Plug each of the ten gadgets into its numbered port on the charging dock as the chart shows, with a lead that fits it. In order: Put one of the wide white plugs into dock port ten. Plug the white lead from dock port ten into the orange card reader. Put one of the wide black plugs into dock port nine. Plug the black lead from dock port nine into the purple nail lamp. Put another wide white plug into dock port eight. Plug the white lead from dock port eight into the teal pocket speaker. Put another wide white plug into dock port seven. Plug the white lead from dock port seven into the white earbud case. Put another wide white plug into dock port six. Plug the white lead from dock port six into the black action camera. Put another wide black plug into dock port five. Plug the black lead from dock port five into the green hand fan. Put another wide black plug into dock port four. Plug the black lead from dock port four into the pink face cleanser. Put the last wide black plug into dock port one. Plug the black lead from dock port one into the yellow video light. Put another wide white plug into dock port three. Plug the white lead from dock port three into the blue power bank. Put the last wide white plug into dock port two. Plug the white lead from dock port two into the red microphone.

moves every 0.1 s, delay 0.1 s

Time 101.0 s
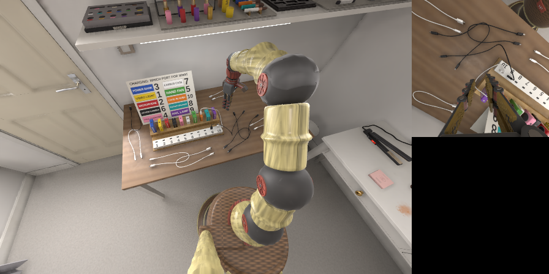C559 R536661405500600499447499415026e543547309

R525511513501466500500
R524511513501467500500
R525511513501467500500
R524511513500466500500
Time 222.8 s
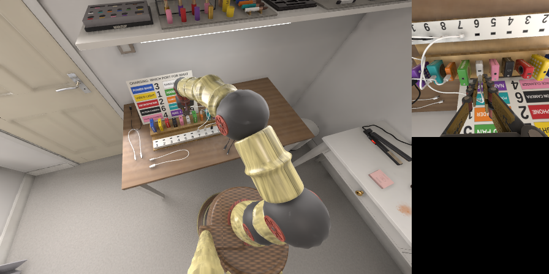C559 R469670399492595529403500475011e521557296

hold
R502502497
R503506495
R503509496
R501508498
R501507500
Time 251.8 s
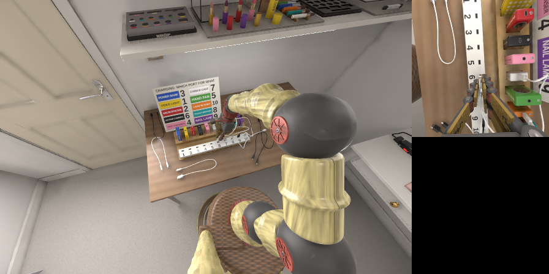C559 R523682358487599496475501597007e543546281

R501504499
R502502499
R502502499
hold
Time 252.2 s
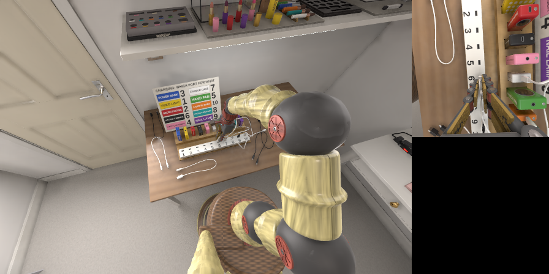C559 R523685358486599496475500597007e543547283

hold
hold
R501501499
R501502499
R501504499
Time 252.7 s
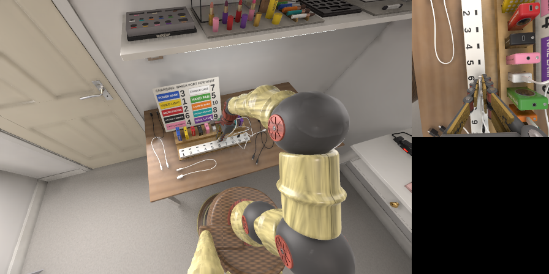C559 R523685358486599496475500597007e543547283

R501506499
R501509499
R500512498
hold
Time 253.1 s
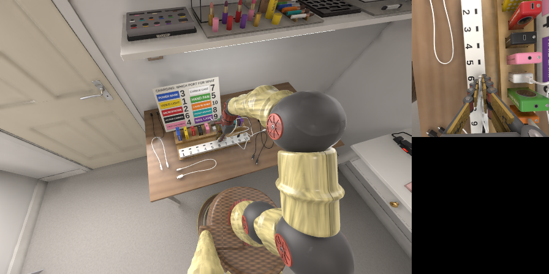C559 R523687359486599496475500597007e543548285

R500508498
hold
Re498506500
hold
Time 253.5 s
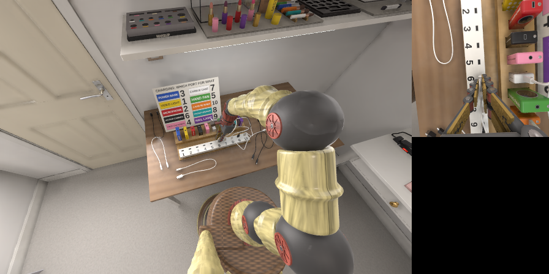C559 R523687359486599496475500597007e543548286

hold
R500506498
R500505498
R500502498
R500499498
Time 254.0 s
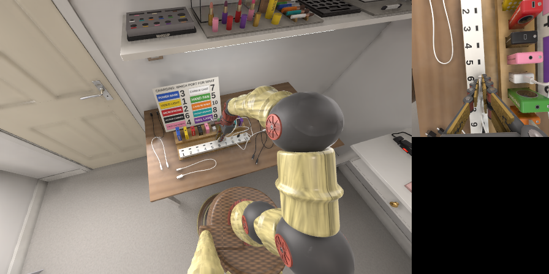C559 R523687359486599496475500597007e543549285

R501498498
R501497499
R501496499
hold
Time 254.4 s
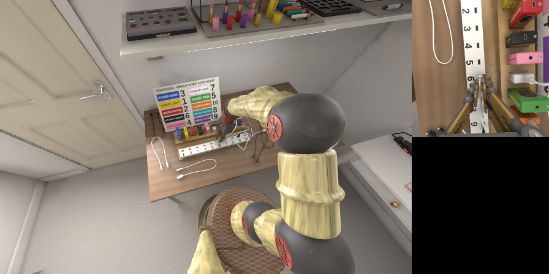C559 R523687358486599496475500597007e543548283

hold
R501497499
R501498499500500500519
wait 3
R501499499
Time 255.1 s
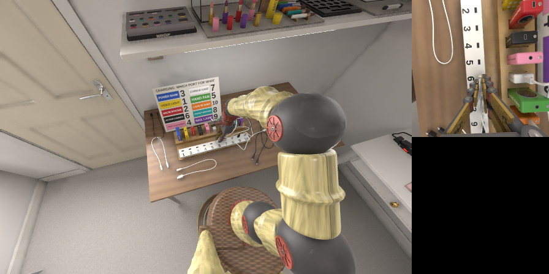C559 R523687358487599496475500597009e543548283

hold
hold
hold
R500498499
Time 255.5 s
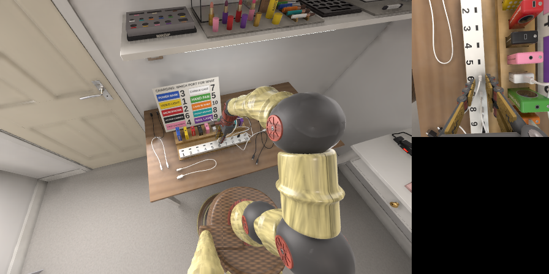C559 R523687358487599496475500597026e543548284

R496498497
R491497496
R484495495
R480493494
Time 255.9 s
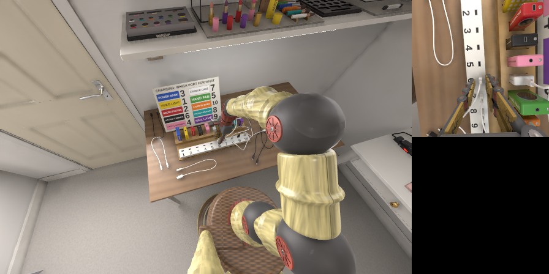C559 R521687358487599496475500597026e542548283

R479490493
R480489494
R485489495
R490491496
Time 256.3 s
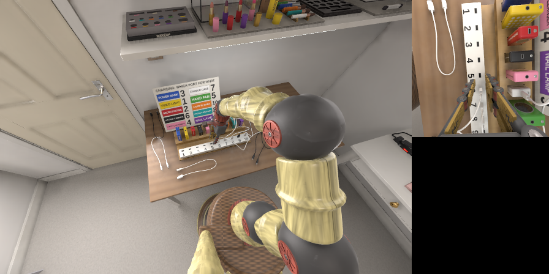C559 R512684355487599496475500597027e540547281

R496494498
R499497499
hold
hold
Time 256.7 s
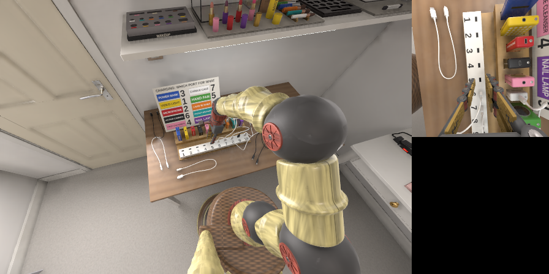C559 R509682355487599496475500597027e539546280

R500494499
R500487499500499500500
R502474499501495500500
R504464500501490500500
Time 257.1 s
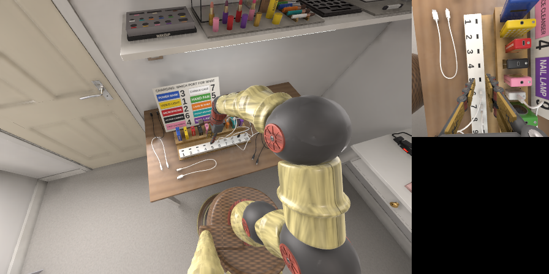C559 R509678355487599496474500596026e540545278

R508458502500483499500
R513458504500476498500
R519461506501472498500
R523465506501469498500
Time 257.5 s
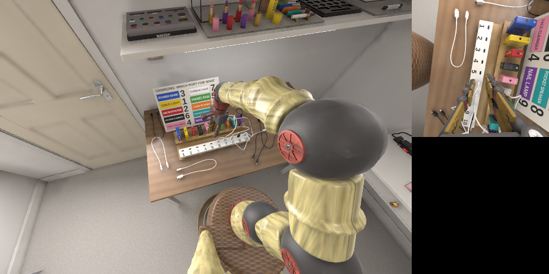C559 R513661356490599495448499585026e542541272

R526470507501468497500e504498498
R529475508502468497500e504499500
R531480508502467498500e504499501
R533484509502467498500e504498502
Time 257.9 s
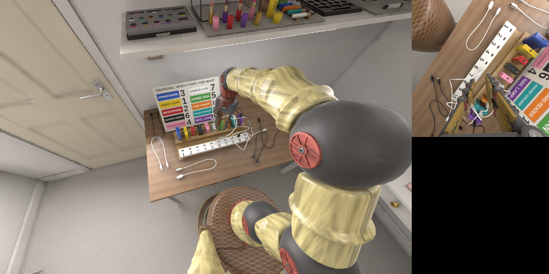C559 R524649359495600494415499553026e544538269

R534491509502467498500e505500504
R535494510503467499500e505501504
R535497510503467500500e506501505
R536500510502468500500e506502507
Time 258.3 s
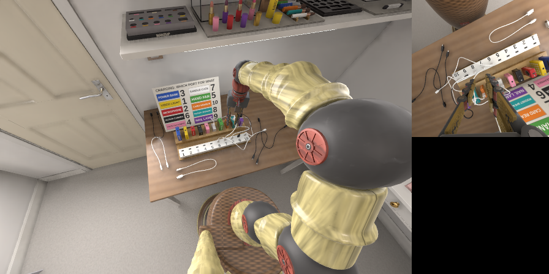C559 R538646364499600497400499507026e546537269

R536504510502468499500e506503510
R537507510502467499500
R536509509502467500500
R536511509501468500500
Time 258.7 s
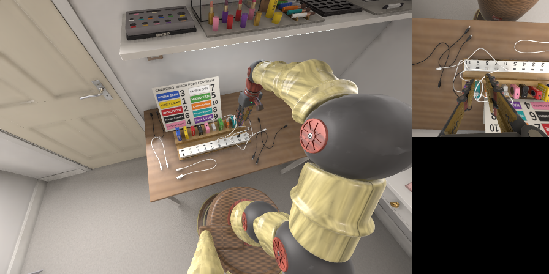C559 R553648368500600499408499460026e549538272

R536513510501468500500
R536515510501468500500
R536517509500468500500
R535517509500468499500
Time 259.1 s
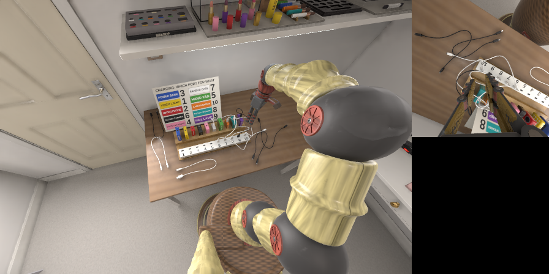C559 R568655373499600500437499423027e553540278

R534518509501468499500
R533519509501468499500
R532519508501468500500
R531519508501468500500
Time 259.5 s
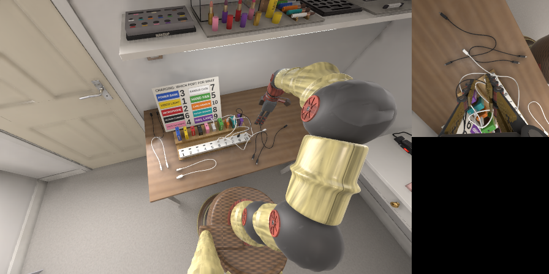C559 R582663377499600499479499402026e558544286

R530519508501468499500
R528519508500468499500
R525519507500469500500
R522518506501471500500
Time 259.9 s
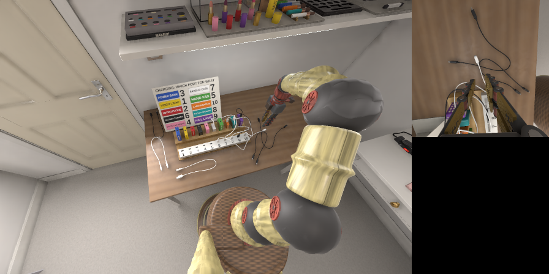C559 R595672381499600499526499403027e564549294

R518516504501477499500
R513513503501484499500
R507509501501491499500
R503505500
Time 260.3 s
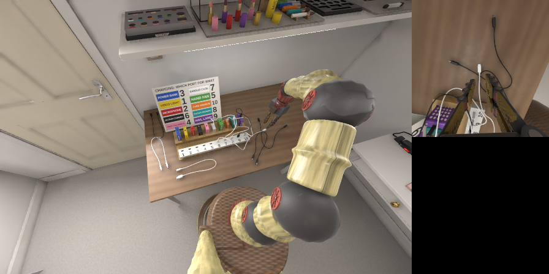C559 R602679383499600500553500415027e569554299

hold
R499499499500500500500
hold
hold
hold
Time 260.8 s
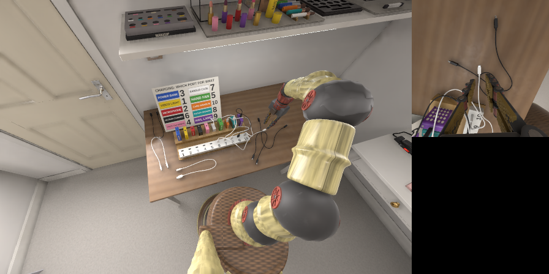C559 R602680383500600500555500416026e569555300

hold
hold
R498498499
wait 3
R502501501
R505505503500501500500
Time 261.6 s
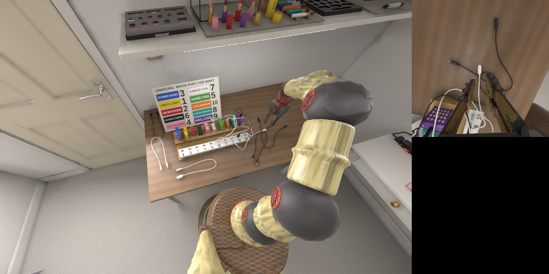C559 R602680383500600500555500416027e569555300

R510512506500502500500
R513517509500502500500
R512523509500502500500
R509525507501502500500
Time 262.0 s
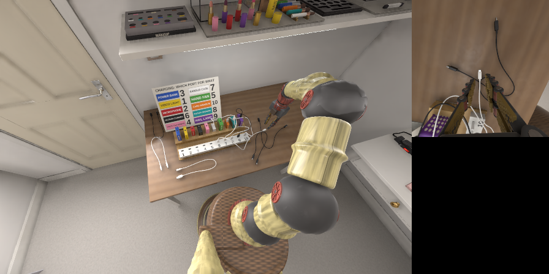C559 R606685386500600499553500415027e572558305

R504524503
R502519500
R500514499
R499510499
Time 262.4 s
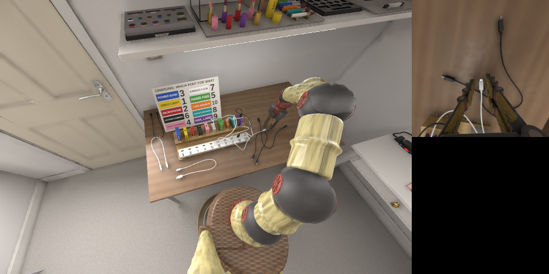C559 R608696388499600500551500414027e575564309

R499505499
R499502499
R498500498
R495500496
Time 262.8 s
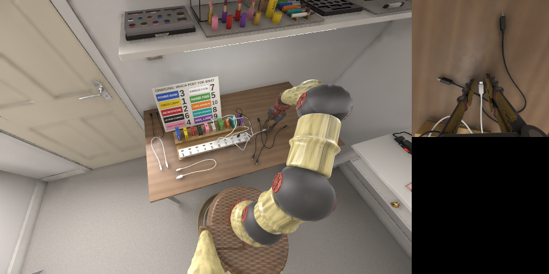C559 R609699388499600500551500414026e576566311

R493499495
R491499494
R491499494
R490499494
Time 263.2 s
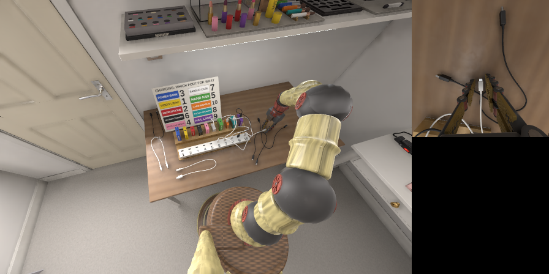C559 R606700386500600500551500414026e574565310

R490499494
R490499494
R492499495
R494499496
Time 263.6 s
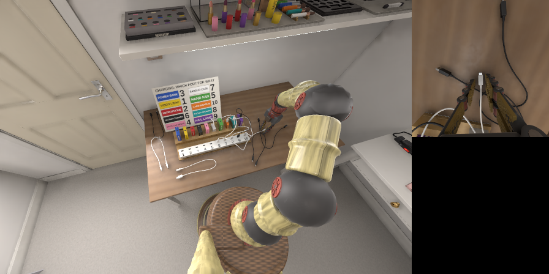C559 R603700384500600500551500414027e572564308

R497500497
R499501498
hold
hold
